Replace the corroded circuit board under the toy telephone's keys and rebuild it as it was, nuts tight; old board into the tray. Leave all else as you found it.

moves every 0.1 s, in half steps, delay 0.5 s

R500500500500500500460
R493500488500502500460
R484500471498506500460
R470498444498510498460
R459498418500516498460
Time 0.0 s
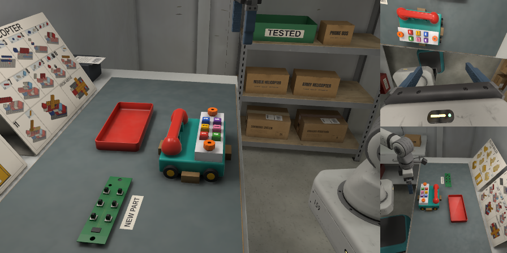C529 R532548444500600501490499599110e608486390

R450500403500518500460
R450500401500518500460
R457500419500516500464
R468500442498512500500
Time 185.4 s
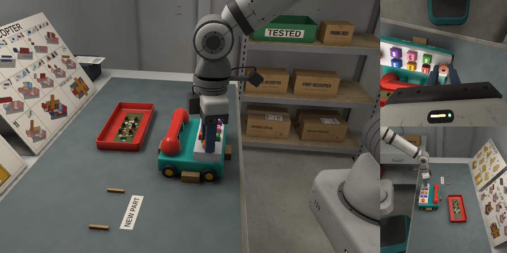C529 R512595393500600500518500402024e591488389

R500500500500410500500
R500500500500388500500
R500500500500382500500
R500500500500382500500
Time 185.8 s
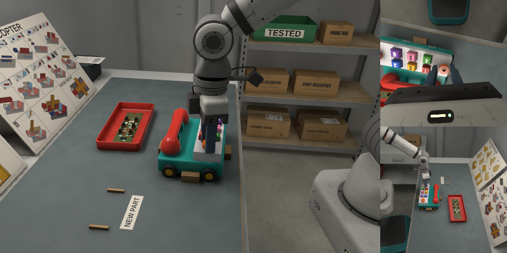C529 R512595393500600500519500402031e591488389

R500498500498382500500
R500498500498382500500
R500500500500384500500
R500500500500384500500
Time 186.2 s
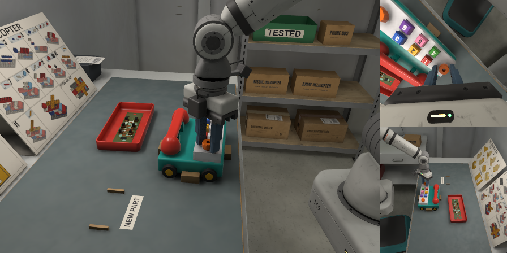C529 R512595393500600500574500433031e591488389

R500500500500382500500
R500500500498382500500
R502500500498382500500
R500500500500384500500
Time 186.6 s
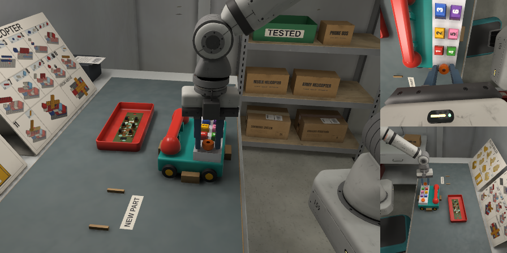C529 R512595393500600500597500523031e591488389

R500500500500384500500
R500500500500382500500
R500500502500382500500
R500498500500382500500
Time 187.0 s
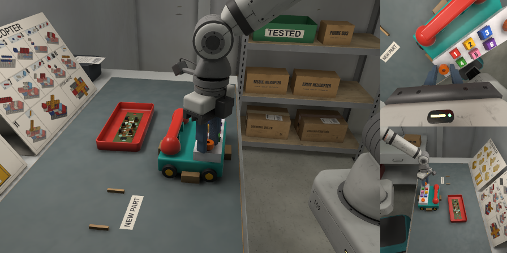C529 R512595393500600500555500584031e591488389

R500498500498384500500
R500500500498384500500
R500500500500382500500
R500500500500382500500
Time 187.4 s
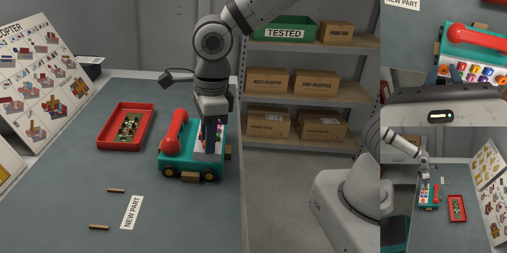C529 R512595393500600500473500596031e591488389

R500500500498390500500
R500500500498430500500
hold
hold
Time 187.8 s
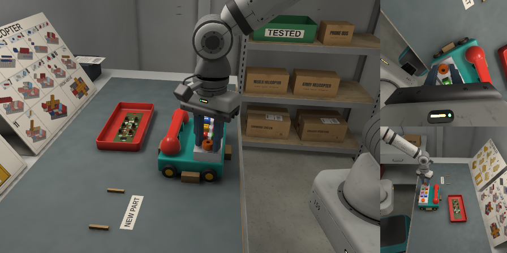C529 R512595393500600500405500532031e591488389

hold
R500500500500500502469
hold
hold
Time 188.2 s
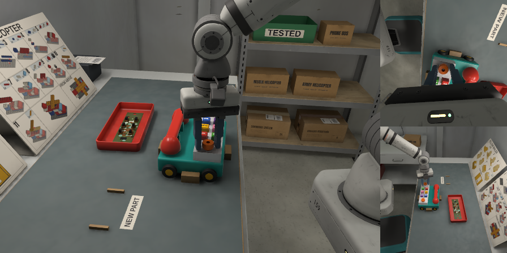C529 R512595393500600500402500481031e590488389

hold
hold
hold
R500500500500526500500
R500500500500574500500
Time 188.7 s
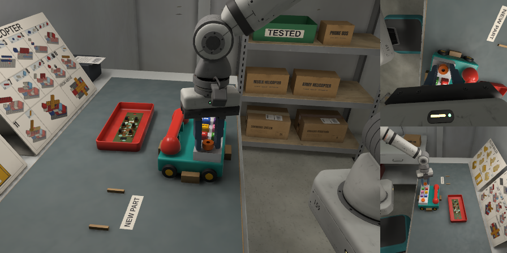C529 R512595393500600500402500480030e591488389

R500500500502610498500
R500500500502620498500
R500500500500622500500
R500500500500622500500
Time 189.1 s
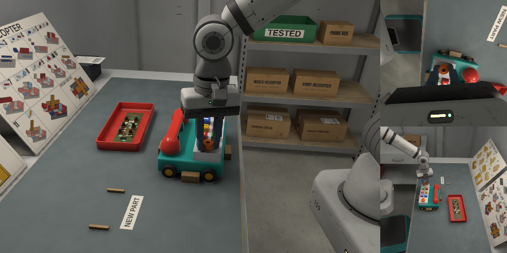C529 R512595393500600500402500482024e591488389

R500500502500622498500
R500500502500622498500
R500500500500622498500
R500500500500622500500
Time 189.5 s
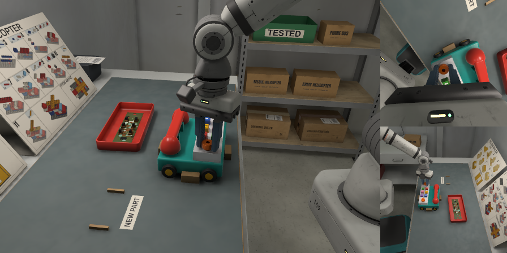C529 R512595393499600500424500565024e591488389

R500500502500622500500
R500500502500622498500
R500500502500622498500
R500500502500622498500
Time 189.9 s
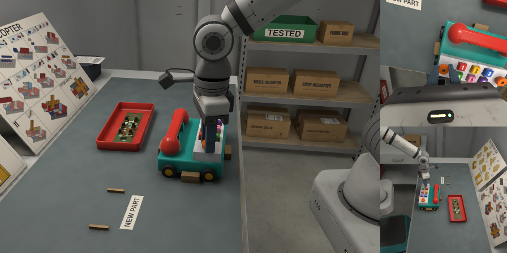C529 R512595393500600500492500600024e591488389

R500500502502622500500
R500500502502624500500
R500500502502624498500
R500500502502622498500
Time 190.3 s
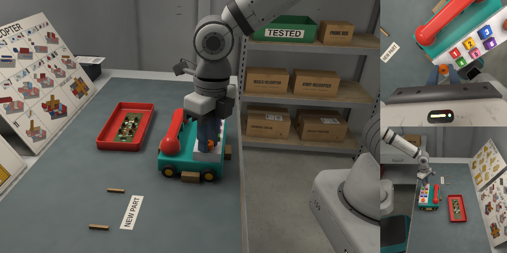C529 R512595393500600500572500569024e591488389

R500500502502620498500
R500500502500618500500
R500500502500606500500
R500500502500592498500
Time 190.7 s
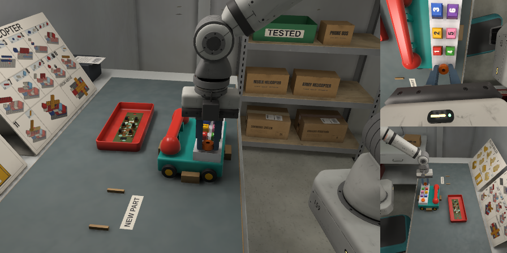C529 R512595393499600500599501486024e591488389

R500500502500566498500
R498500500502534500500
hold
hold
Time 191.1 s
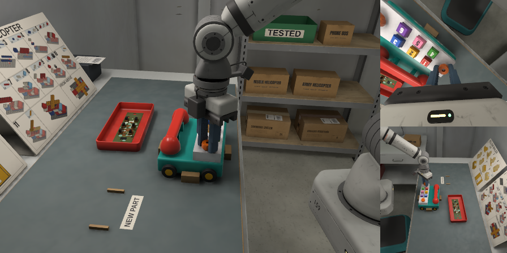C529 R512595393499600500554500416024e591488389

hold
R500500502500500500515
hold
hold
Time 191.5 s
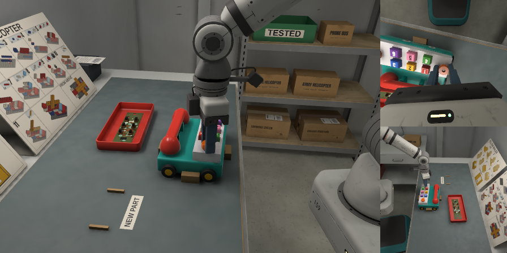C529 R512595393500600500519500402024e590488389

hold
R500486500
R498462500
R496432502
R495406508
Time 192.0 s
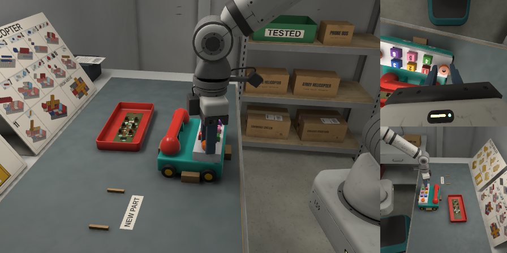C529 R512595393500600500519500402035e590488389

R487394523
R475392542
R471408550
R477434542500500500500
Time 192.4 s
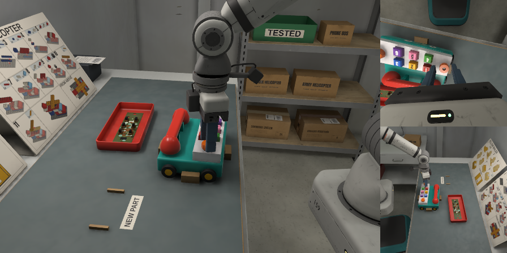C529 R512592393500600500519500402039e592488389

R486462525
R493484512
hold
hold
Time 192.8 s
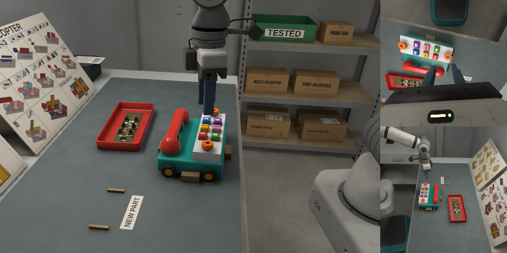C529 R508568399500600500519500402039e597487390

hold
hold
hold
hold
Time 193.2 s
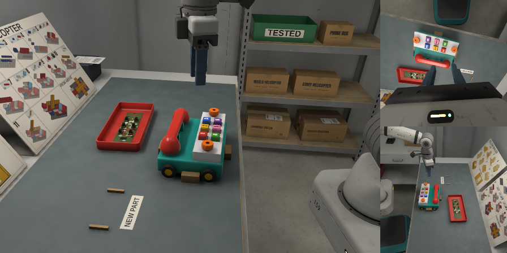C529 R506561404500600500519500402039e596487390

hold
hold
hold
hold
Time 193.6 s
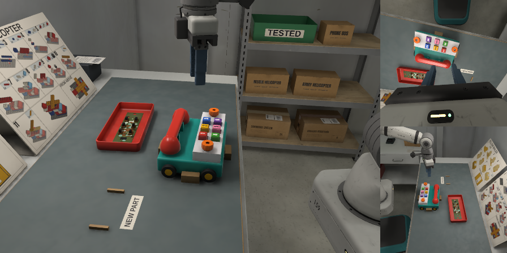C529 R506561404500600500519500402039e596487390

hold
hold
hold
hold
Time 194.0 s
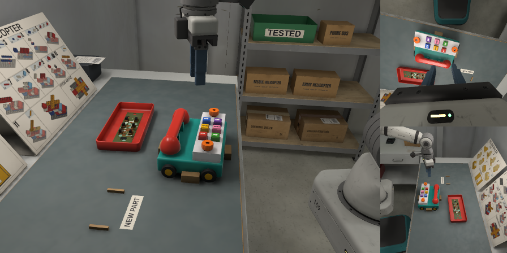C529 R506561404500600500519500402039e596487390

done
